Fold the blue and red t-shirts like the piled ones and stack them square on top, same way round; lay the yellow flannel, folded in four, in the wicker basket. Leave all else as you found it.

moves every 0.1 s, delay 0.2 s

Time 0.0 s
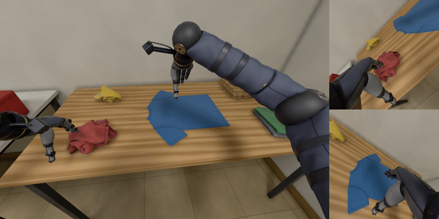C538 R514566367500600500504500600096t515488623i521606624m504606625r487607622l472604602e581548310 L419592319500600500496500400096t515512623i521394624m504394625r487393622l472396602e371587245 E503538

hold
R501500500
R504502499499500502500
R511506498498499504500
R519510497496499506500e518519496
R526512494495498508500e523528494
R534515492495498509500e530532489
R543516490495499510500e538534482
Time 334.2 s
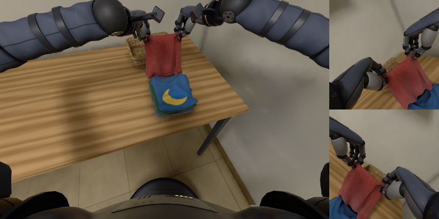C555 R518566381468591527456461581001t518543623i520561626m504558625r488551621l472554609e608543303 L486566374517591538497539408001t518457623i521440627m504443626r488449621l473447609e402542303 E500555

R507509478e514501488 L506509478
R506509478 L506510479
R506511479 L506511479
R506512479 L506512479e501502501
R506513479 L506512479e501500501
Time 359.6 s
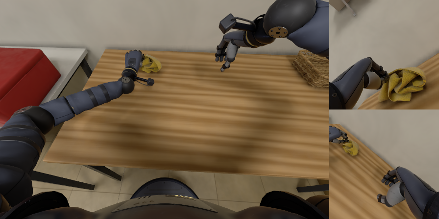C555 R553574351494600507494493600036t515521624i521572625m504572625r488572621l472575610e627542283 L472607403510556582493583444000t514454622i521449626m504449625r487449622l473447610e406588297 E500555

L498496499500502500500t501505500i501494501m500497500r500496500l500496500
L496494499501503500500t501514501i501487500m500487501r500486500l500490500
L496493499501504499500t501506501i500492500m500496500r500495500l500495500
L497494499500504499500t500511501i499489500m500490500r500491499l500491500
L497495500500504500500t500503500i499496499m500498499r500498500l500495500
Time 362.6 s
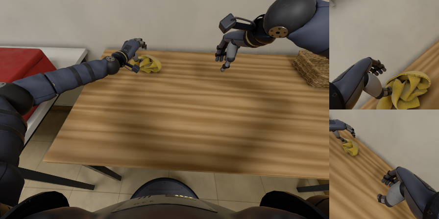C555 R553574351494600507494493600036t515521624i521572625m504572625r488572621l472575610e627542283 L473602409530572563470569435049t515485624i521421625m504421625r487420622l472419610e402567303 E500555

L504501505488503506500l500501500
L504501505488502506500m500501500
L504502504489502506500m501500500r500501500
L503503503489502507500m500501500
L502502504489502507500r500503500l500502500
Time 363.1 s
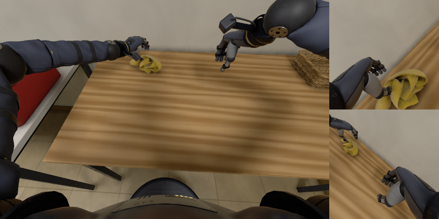C555 R553574351494600507494493600036t515521624i521572625m504572625r488572621l472575610e627542283 L475603411524586544459551424048t515484624i521422625m504421625r487421622l472420610e413544310 E500555

L503501504489502507500t500495500i500502500m500502500r500505500l500505500e535483506
L503503503489502507500t500500501i500500501m500501500r500501500l500501500e526496505
L501504502491501506500t500494500i500503500m500502500r500504500l500504500
L500503501494500504500t500502500i499500500m500499500r500497500l500497500
L500501500497500502500t500501500i500500499m500499500
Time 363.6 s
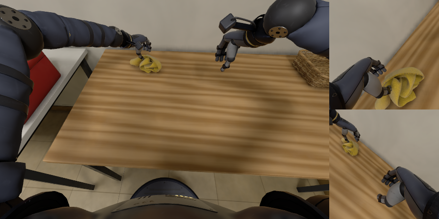C555 R553574351494600507494493600036t515521624i521572625m504572625r488572621l472575610e627542283 L477604413515596525451529418044t515482624i521423625m504423625r487425622l472423610e430533314 E500555

L501500500t500503500i500499500m500499500
hold
hold
hold
L499501499499500500500t500498500i500501500m500502500r500502500
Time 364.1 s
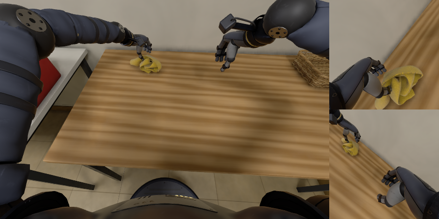C555 R553574351494600507494493600036t515521624i521572625m504572625r488572621l472575610e627542283 L477605413511597520450523417046t515483624i521423625m504423625r487422622l472420610e435533315 E500555

L497502498498499500500t500494500i500502500m500501500r500506500l500506500
L497502497499499500500t501481497i500509499m500505499
L498501497t500495500i500505500m500505500r500505500l500503500e494500499
L499500498i500504500l500502500e494501499
L499501498501499500500t500501500m500500501r500504500l500505500
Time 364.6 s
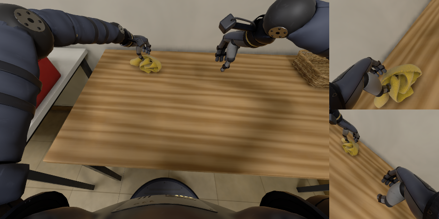C555 R553574351494600507494493600036t515521624i521572625m504572625r488572621l472575610e627542283 L476606412511598518450521416030t515472623i521429625m504426625r487428622l472426610e434533315 E500555

L499501497502499499500t502482495i500509498m500504499
L499500497502500499500t504466487i499517495m500508497r500503500
L498500497504500498500t504464483i499520493m500511496r500502500l500502500
L498501497506500496500t503476488i500515495m500509497r500504500l500504500
L498501496507500495500i500515495m500506499r500504500l500504500
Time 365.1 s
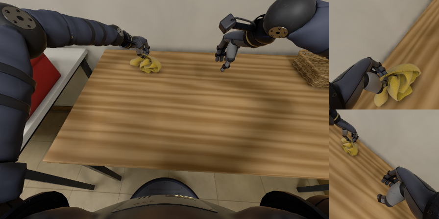C555 R553574351494600507494493600036t515521624i521572625m504572625r488572621l472575610e627542283 L475606411512597521451524416003t517454618i520439623m504434623r487433622l472430610e431532314 E500555

L498501496507499495500i500517494m500505499r500504500l500504499
L498500496508499495500t502481490i499519494m501506499r500504500l501504499
L498500496509500495500t502480489r500504500l500504500
L498501496509500495500i498520493m500506499l500503500
L498501497509499495500t502478487i498521492m500507498r500503500l500503500
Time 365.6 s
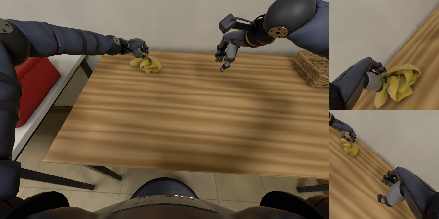C555 R553574351494600507494493600036t515521624i521572625m504572625r488572621l472575610e627542283 L475607409520592535455540420000t518451618i522438624m504440623r487438622l472437609e421536312 E500555

L498501497507499496500i499522492r500503500l500503500
L499500498505500497500m501507497
Lt503477486i500523491
Lt503476486m500507497r500501500l500501500
Lm500507497r500501500
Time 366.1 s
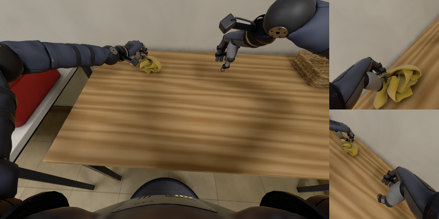C555 R553574351494600507494493600036t515521624i521572625m504572625r488572621l472575610e627542283 L474607408526585546459553426000t517451619i522439625m504442623r487443622l472441609e411545309 E500555

Li499523490r500502500l500501500
L500500500t503475485i499524490m501508497l501502500
hold
Lt502475485
Lr500501500
L500499500i495524490m500507497
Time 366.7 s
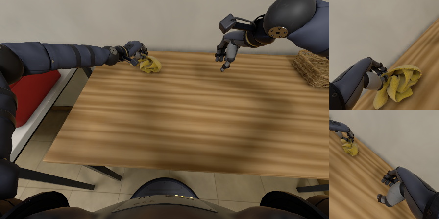C555 R553574351494600507494493600036t515521624i521572625m504572625r488572621l472575610e627542283 L474607408526585546459553426000t519450620i525439626m504444623r487445622l473443609e410546309 E500555

L500492500500499500500t501475484l500501500
L500484500500498500500
L501476499500498500500t501475484m501506497r500501500
L502471498500498500500l500501500
L501469498500497500500
L501470496500497500500
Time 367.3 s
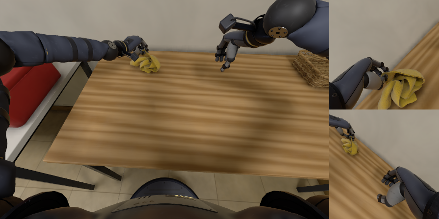C555 R553574351494600507494493600036t515521624i521572625m504572625r488572621l472575610e627542283 L474599408525585547461553425000t520449619i530441625m504446623r487446622l473444609e411539309 E500555

L501470492500496500500
L501470489500496501500
L500471485500496501500
L500472483499496500500e502468485
L500473482499496500500e498473484
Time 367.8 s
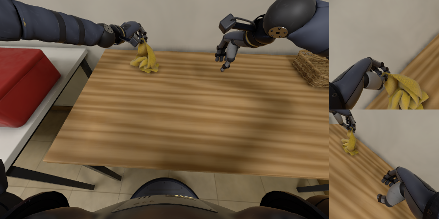C555 R553574351494600507494493600036t515521624i521572625m504572625r488572621l472575610e627542283 L475583404521585549466553423000t520449619i530441625m504445623r487447622l473445609e415521305 E500555

L500473482500496500500e496477483
L501474481501497500500e495480483
L501474481501497500500e494482483
L502475481500497500500e493484484
L502475481500496500500t501475484e492487485
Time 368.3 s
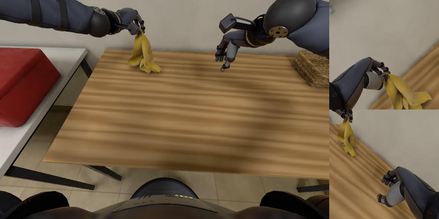C555 R553574351494600507494493600036t515521624i521572625m504572625r488572621l472575610e627542283 L475568395518584551471554421000t520449619i530441625m504445623r487447622l473445609e414507296 E500555

L502476480501496500500e490490485
L502476479501497499500e488493485
L502477478501497499500m500507497r500501500e487496486
L502477478501497500500e486499488
L503478477501497500500e486502489
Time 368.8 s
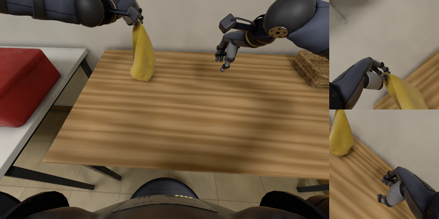C555 R553574351494600507494493600036t515521624i521572625m504572625r488572621l472575610e627542283 L476555384516583553477555420000t520449619i530441625m504445623r487447622l473445609e408501288 E500555

L503479477501497500500e486504491
L503484481501498500500i489523491l500501500e488506495
L502489487501498500500e491506498
L501495493e495504500
Lt502475484m501506497r500501500e498501500
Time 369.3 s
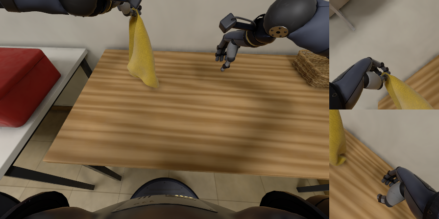C555 R553574351494600507494493600036t515521624i521572625m504572625r488572621l472575610e627542283 L477545373513582556481557420000t519448619i530441626m504446623r487448622l473446609e401502283 E500555

hold
Li489522490m501507497
hold
hold
Li491524489
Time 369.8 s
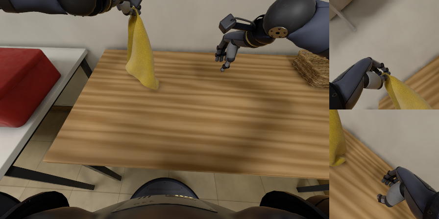C555 R553574351494600507494493600036t515521624i521572625m504572625r488572621l472575610e627542283 L477544372512582556482557420000t518447619i529441626m504446623r487449622l473446609e400503282 E500555

hold
hold
Li494526488
hold
hold
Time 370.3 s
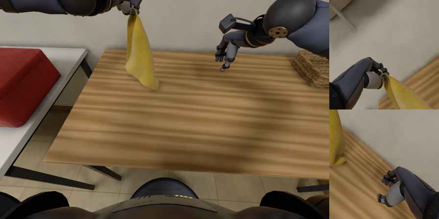C555 R553574351494600507494493600036t515521624i521572625m504572625r488572621l472575610e627542283 L477544372512582556482557420000t516447619i525440627m503446623r487449622l473446609e400503282 E500555

hold
hold
hold
hold
hold
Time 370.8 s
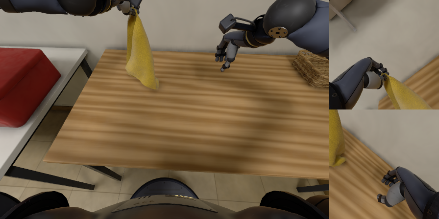C555 R553574351494600507494493600036t515521624i521572625m504572625r488572621l472575610e627542283 L477544372512582556482557420000t516447619i525440627m503446623r487449622l473446609e400503282 E500555

hold
hold
hold
hold
hold
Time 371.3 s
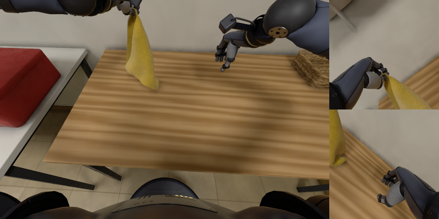C555 R553574351494600507494493600036t515521624i521572625m504572625r488572621l472575610e627542283 L477544372512582556482557420000t516447619i525440627m503446623r487449622l473446609e400503282 E500555

hold
hold
hold
hold
hold
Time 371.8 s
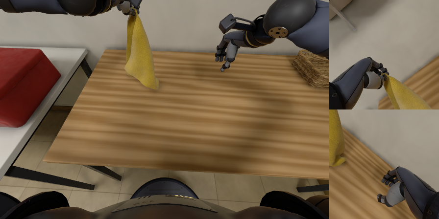C555 R553574351494600507494493600036t515521624i521572625m504572625r488572621l472575610e627542283 L477544372512582556482557420000t516447619i525440627m503446623r487449622l473446609e400503282 E500555

hold
hold
hold
hold
R500497500 L500497500
R500491500e500492500 L500491500e500492500
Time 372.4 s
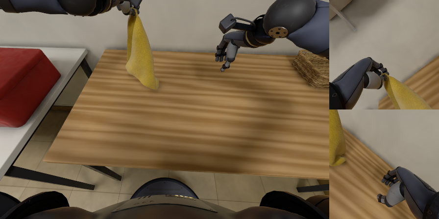C555 R553574351494600507494493600036t515521624i521572625m504572625r488572621l472575610e627542283 L477544372512582556482557420000t516447619i525440627m503446623r487449622l473446609e400503282 E500555

R500483500e500483500 L500483500e500483500
R500476499e500478500 L500476499e500478499
R500474499e499478500 L500474499e500477498
R500477500e500479500 L500476500e500478499
R500479500e500479500 L500479500e500479500
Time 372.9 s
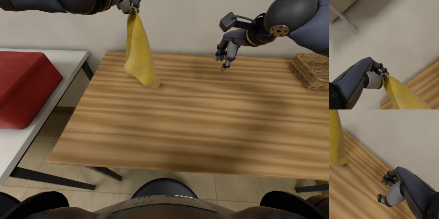C555 R553573351494600507494493600036t515521624i521572625m504572625r488572621l472575610e627541283 L477543372512582556482557420000t516447619i525440627m503446623r487449622l473446609e400503282 E500555

R500479500e500479500 L500480500e499480500
R500479500e500479500 L500480500e499480500
R500481500e500480500 L500481500e499480500
R500486500e501482500 L500485499e499482501
R500493500e501489500 L500492499e499489501
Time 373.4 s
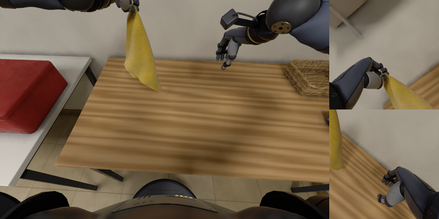C555 R553572351494600507494493600036t515521624i521572625m504572625r488572621l472575610e627541283 L477542372512582556482557420000t516447619i525440627m503446623r487449622l473446609e400503282 E500555

Le499496501
hold
hold
L500500500
hold
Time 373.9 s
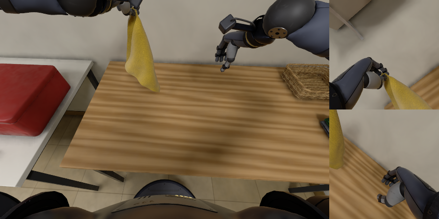C555 R553574351494600507494493600036t515521624i521572625m504572625r488572621l472575610e627542283 L477544372512582556482557420000t516447619i525440627m503446623r487449622l473446609e400504282 E500555

hold
hold
hold
hold
hold
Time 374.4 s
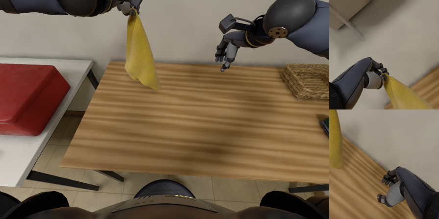C555 R553574351494600507494493600036t515521624i521572625m504572625r488572621l472575610e627542283 L477544372512582556482557420000t516447619i525440627m503446623r487449622l473446609e400504283 E500555

hold
hold
hold
hold
hold
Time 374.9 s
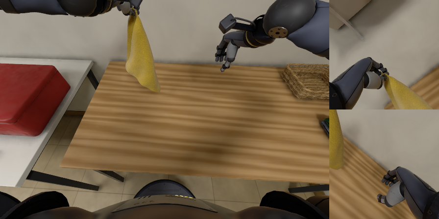C555 R553574351494600507494493600036t515521624i521572625m504572625r488572621l472575610e627542283 L477544372512582556482557420000t516447619i525440627m503446623r487449622l473446609e400504283 E500555

hold
hold
hold
hold
hold
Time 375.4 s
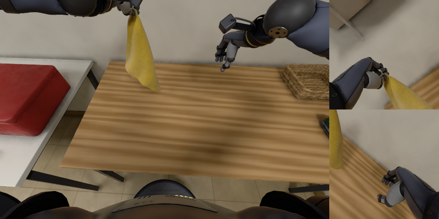C555 R553574351494600507494493600036t515521624i521572625m504572625r488572621l472575610e627542283 L477544372512582556482557420000t516447619i525440627m503446623r487449622l473446609e400504283 E500555

hold
hold
hold
hold
hold
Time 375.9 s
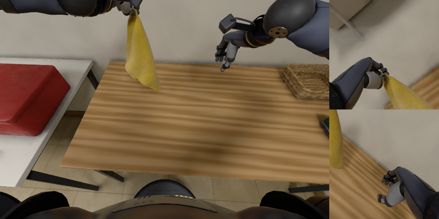C555 R553574351494600507494493600036t515521624i521572625m504572625r488572621l472575610e627542283 L477544372512582556482557420000t516447619i525440627m503446623r487449622l473446609e400504283 E500555

hold
hold
hold
hold
hold
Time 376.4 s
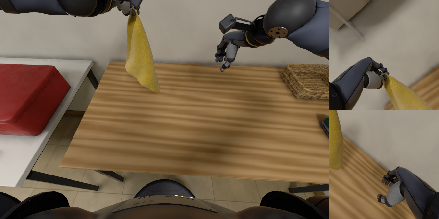C555 R553574351494600507494493600036t515521624i521572625m504572625r488572621l472575610e627542283 L477544372512582556482557420000t516447619i525440627m503446623r487449622l473446609e400504283 E500555

hold
hold
hold
hold
hold
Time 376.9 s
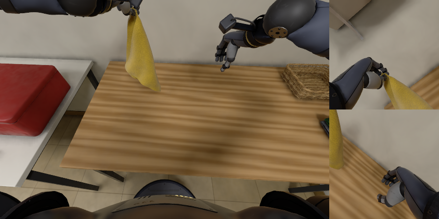C555 R553574351494600507494493600036t515521624i521572625m504572625r488572621l472575610e627542283 L477544372512582556482557420000t516447619i525440627m503446623r487449622l473446609e400504283 E500555

hold
hold
hold
hold
hold
hold
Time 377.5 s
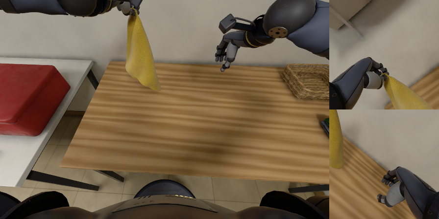C555 R553574351494600507494493600036t515521624i521572625m504572625r488572621l472575610e627542283 L477544372512582556482557420000t516447619i525440627m503446623r487449622l473446609e400504283 E500555

hold
hold
hold
hold
hold
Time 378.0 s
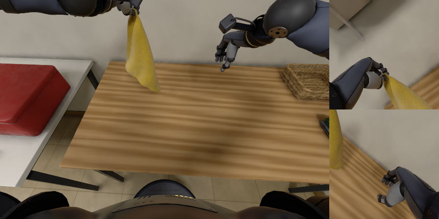C555 R553574351494600507494493600036t515521624i521572625m504572625r488572621l472575610e627542283 L477544372512582556482557420000t516447619i525440627m503446623r487449622l473446609e400504283 E500555

hold
hold
hold
hold
hold
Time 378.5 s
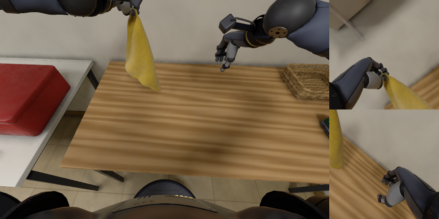C555 R553574351494600507494493600036t515521624i521572625m504572625r488572621l472575610e627542283 L477544372512582556482557420000t516447619i525440627m503446623r487449622l473446609e400504283 E500555

R499501498500501501500 L501500499499497500500
R499503497500503502500i500501500r500501500 L501500498498493500500
R499506495501504503500 L502499497497488500500
R498507494501505504500m500501500 L503499496496485501500e524484503
R497507494501505504500 L504500495496484501500e527483503
R497507495501505504500r500501500l500501500 L503500495495484501500e527486504
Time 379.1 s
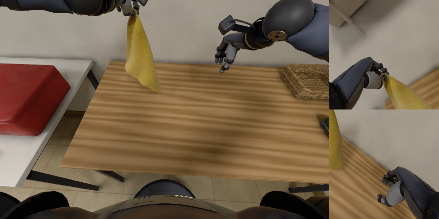C555 R553575350492599507498492600037t515521624i521573625m504572625r488573621l472575610e628542283 L478545371507584554490555417000t516447619i525440627m503446623r487449622l473446609e403501284 E500555

R497507495501505504500 L503500496495485500500e526488505
R496507494500505503500t500499500 L502500497495485500500
R496506494500506503500 L502501497496485500500
R496506495501506504500 L503501496496485500500
R497506495501505504500 L503501496496485500500
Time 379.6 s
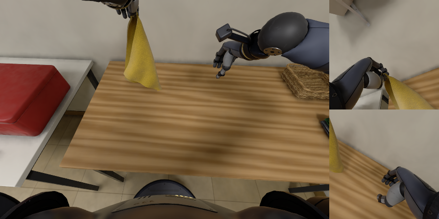C555 R551579347486598510508491599037t515521624i521573625m504573625r488574621l472576610e628544282 L478545369492588547515547413000t516447619i524440626m503446624r487449622l473446609e417494286 E500555

R497506495500504504500i500501500m500501500 L503500496496485500500
R496506495500505503500 L503500497496486499500e523496504
R496506495501505503500 L502501497497487499500
R495505495501504503500 L502501497497487499500e517503508
R496505495501504503500r500501500l501501500 L502501497497487499500e513509513
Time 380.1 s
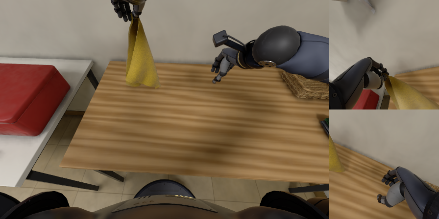C555 R549582344480597512519491598039t514520624i521574625m504574625r488574621l472576610e628546282 L480545366482591536538541417000t516447619i524441626m503445624r487449622l473446609e429492289 E500555

R496505495501505503500 L502501498498487498500
R495505495500505504500 L502501498499487498500
R495504495500504503500 L502501498499487498500
R496504495500504503500 L502500497499488498500
R496504495501504503500 L502501497500488498500
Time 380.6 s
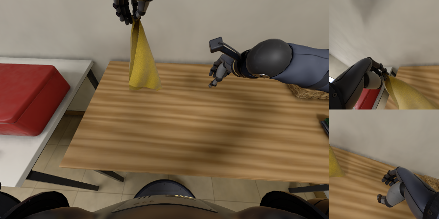C555 R546585342475596516528491596039t514520624i521574625m504574625r488575621l473577610e628548283 L481546364477593527558536427000t516447619i524441626m503445624r487449622l473446609e437494293 E500555

R495504496501504503500 L502501498500488497500
R495504496500504503500 L502501498500488497500
R495504496500504503500 L502501498500488497500
R495504496501504503500 L503501498500488497500
R495504496501504502500 L503501498500487496500
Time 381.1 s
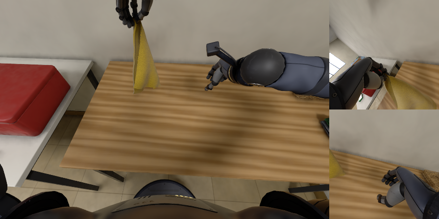C555 R544587340471594519535492593039t514520624i521574625m504574625r488575621l473577610e627549285 L482547363476595522575532442000t515447619i524441626m503445624r487449622l473446609e444496296 E500555

R495503496500504502500 L502501498500487496500
R494503496500503503500 L501501498500487496500
R494503496501503503500 L501502498500487496500e510504502
R494503496501504503500 L502501498500487495500
R494503496500504503500 L502501498500487495500
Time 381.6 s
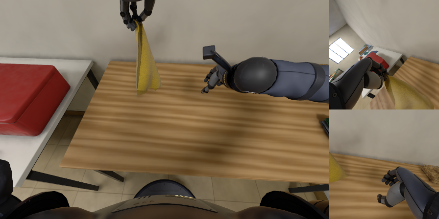C555 R541589338468592522542493590039t514520624i521574625m504574625r488575621l473577610e625551287 L483547362478596516588526461000t515447619i524441626m503445624r487449622l473446609e450499299 E500555

R494503496500504502500 L502501498500487495500
R493503496500504502500 L502501498500486494500
R493504496501503503500e494500507 L502501498499486494500e510504502
R494503497501503503500 L501501498499486494500e511500498
R494502497500504502500 L502501498500486494500e511498497
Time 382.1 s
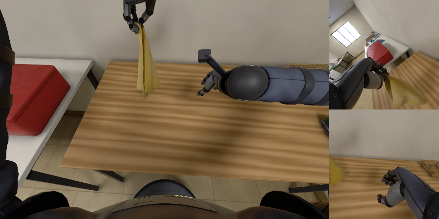C555 R538591336465590525549495587039t514520624i521574625m504574625r488575621l473577610e622553291 L484548361484598512597517485000t515447619i524441626m503444624r487449622l473446609e455502301 E500555

R493502496500504502500 L502501498500486494500e511499497
R493503497501503503500 L501501498500486494500e510499497
R493503497500503503500 L501501498500486493500e509499497
R493502497500503502500 L502501498500486493500e509500498
R493502497501503502500 L502501498499486493500e508501499
